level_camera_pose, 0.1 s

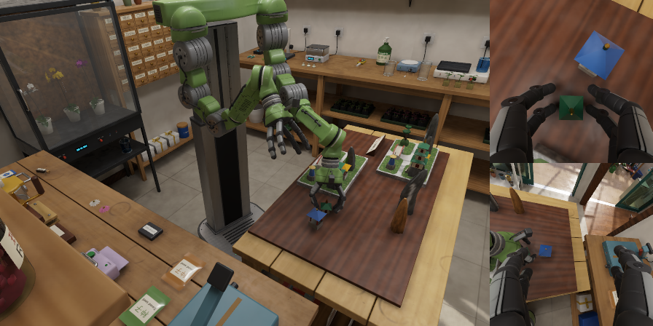R 118 493 811, 31 71 -63, -62 -36 -70, 126, tips 18 -74 147, 18 74 147, -18 74 147, -18 -74 147. L 255 752 832, -8 92 -39, -98 0 19, 48, tips 18 32 146, 18 -32 146, -18 -32 146, -18 32 146. Base. Camera 793, -3 55 84, 100 5 0
R529623453531571437438464430126t500500500i500500500m500500500r500500500 L564688458492592461402500519048t500500500i500500500m500500500r500500500 B500500500

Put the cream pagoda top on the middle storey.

R529623453531571437439464430126 L564689458492592461402500519040t500496500i500505500m500505500r500495500
